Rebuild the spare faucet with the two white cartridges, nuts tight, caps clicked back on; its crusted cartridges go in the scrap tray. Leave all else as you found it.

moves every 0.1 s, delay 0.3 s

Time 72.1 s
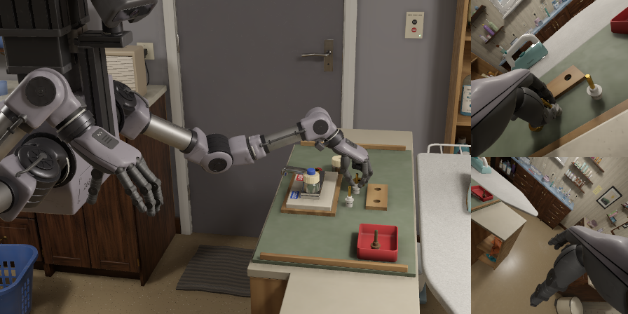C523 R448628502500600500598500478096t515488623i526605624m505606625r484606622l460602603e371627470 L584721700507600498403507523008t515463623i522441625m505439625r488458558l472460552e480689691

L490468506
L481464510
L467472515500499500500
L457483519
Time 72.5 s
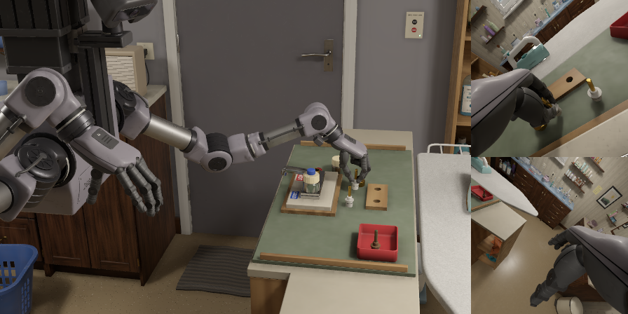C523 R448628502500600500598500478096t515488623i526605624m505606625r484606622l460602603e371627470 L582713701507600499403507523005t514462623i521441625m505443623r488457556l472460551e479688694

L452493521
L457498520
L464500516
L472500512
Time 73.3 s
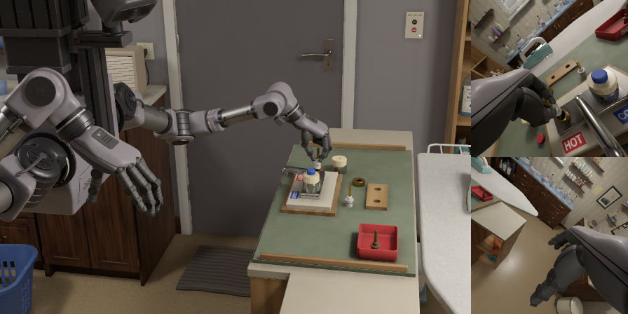C523 R448628503500600500598500478096t515488623i526605624m505606625r484606622l460602603e371627470 L555705715507600499403507522005t514462623i521441625m505443623r488457556l472460551e450680730

Lt504480492m500506498r500500499l500499499
hold
hold
L499501501499500499500t503483493i499513495m500505498
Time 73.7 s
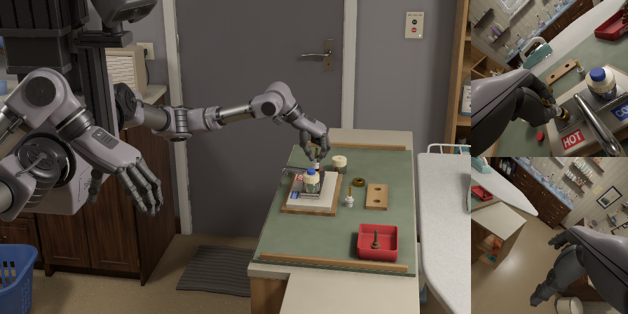C523 R448628502500600500598500478096t515488623i526605624m505606625r484606622l460602603e371627470 L555705715507600499403507522005t515462623i521441625m505443624r488457556l472460551e450680730

L498503501498500497500t502487495i499511496m500503499
L497505500497500497500
L499506500
L500506499
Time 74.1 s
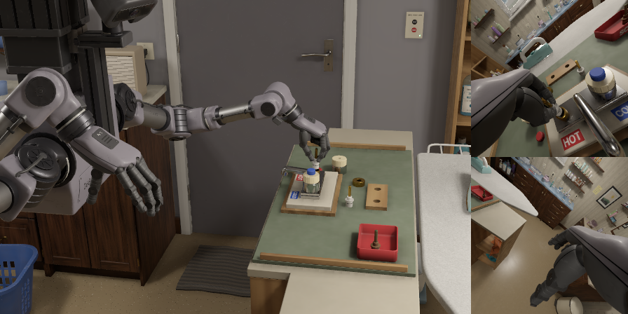C523 R448628502500600500598500478096t515488623i526605624m505606625r484606622l460602603e371627470 L554705715508600497403509522005t515462623i521441625m505443624r488457555l472459551e448678732

L500506500
L499506500t503486495i499512496
L499508500t503483494i499513495m500505498
L499511500t503481492i499515494m500506497
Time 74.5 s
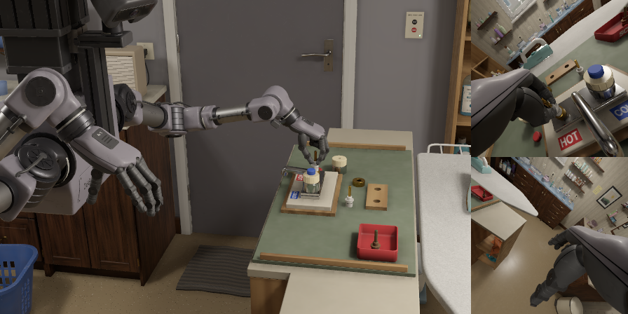C523 R448628502500600500598500478096t515488623i526605624m505606625r484606622l460602603e371627470 L554707715510599495403511522005t515462623i521441625m505443624r488457555l472459551e446678733

L499512500t503480492
L499512499
L499513499
L498515500i499513496m500509496
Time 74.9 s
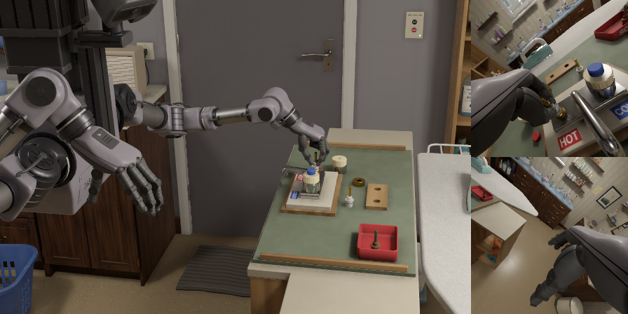C523 R448628503500600500598500478096t515488623i526605624m505606625r484606622l460602603e371627470 L554708715510599496403511522005t515462623i521441625m505443624r488457555l472459551e446678732

L499516500
L499516500
L498515500
L498515500
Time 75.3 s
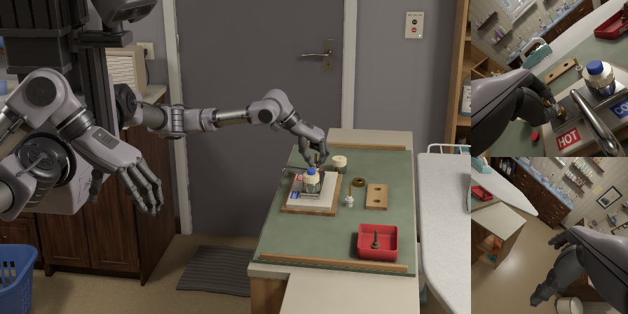C523 R448628503500600500598500478096t515488623i526605624m505606625r484606622l460602603e371627470 L554710715510599496403511522004t515462623i521442625m505444624r488457555l472459551e446680732

L498516500
L498518500
L499501499500500500500
hold
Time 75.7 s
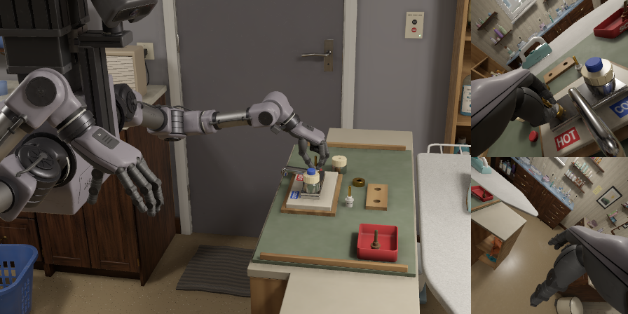C523 R448628503500600500598500478096t515488623i526605624m505606625r484606622l460602603e371627470 L555711715511599496403512523004t515462623i521442625m505444624r488457555l472459551e446680731

hold
hold
hold
L499501500500500501500
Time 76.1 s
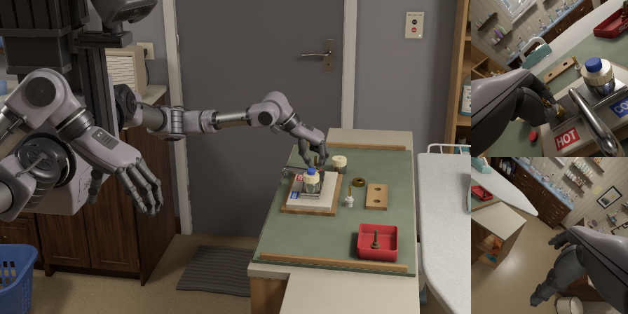C523 R448628502500600500598500478096t515488623i526605624m505606625r484606622l460602603e371627470 L554711715511599495403512523005t515462623i521442626m505444624r488457555l472459551e446680732

Lt502483494i499510496m500507497
L499502501500499501500t501494498i500504499m500503499
Lt500501500i500499500m500499500
hold
Lt500501500
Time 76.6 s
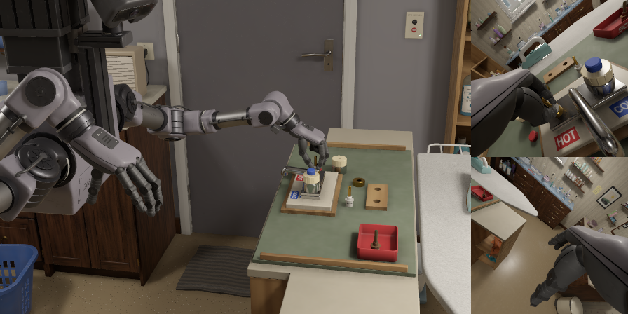C523 R448628502500600500598500478096t515488623i526605624m505606625r484606622l460602603e371627470 L554711715510599495403511522005t515462623i521441626m505443624r488457555l472459551e446680731

Lt500501500i500500499m500499500
L499501500t500503500i500498500m500497500
L499498500t500508500i501493499m500493500r500501502l500501502
L500492500t500514501i501489500m500488501r500501505l500501504
L501479500t500513501i501489500m500486501r500501506l500501504
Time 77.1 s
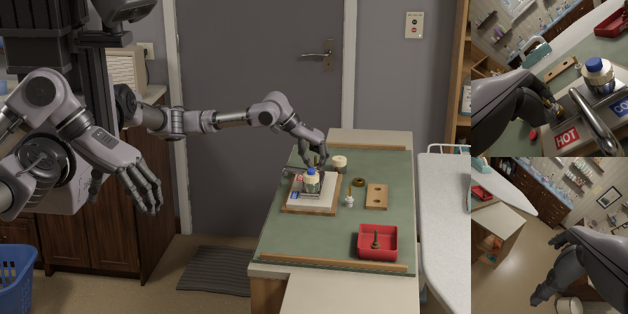C523 R448628502500600500598500478096t515488623i526605624m505606625r484606622l460602603e371627470 L554711715510599496403511522010t515464623i522438626m505441624r488457555l472459551e446680731

L502467500t500512501i501491500m500488501r500501505l500501505
L510466501500497500500t500511500i501492500m500490500r500501505l500501504
L521472502500494501500t500508500i501493500m500493500r500502504l500501504
L529484500500489503500r500501503l500501502
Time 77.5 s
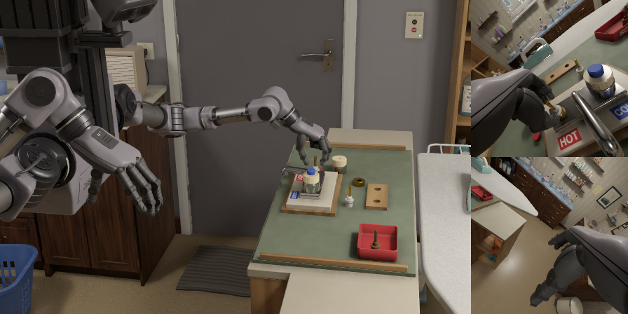C523 R448628502500600500598500478096t515488623i526605624m505606625r484606622l460602603e371627470 L554704715510599496403511522039t515479624i523426625m505425625r488458562l473461555e447676733

L532493500501485504500
L534499500501482504500
L534501501501482504500
L531503500501482504500
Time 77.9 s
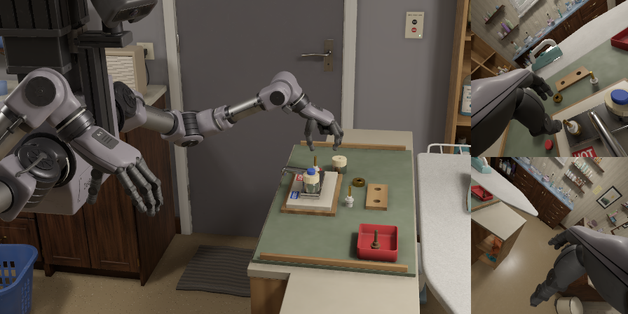C523 R448628502500600500598500478096t515488623i526605624m505606625r484606622l460602603e371627470 L565696715507600497401508507053t515487624i524419625m505419625r489460566l473462559e463684718

L526505500502482504500
L526511500502484503500
L528518500502488503500
L524530500501493502500
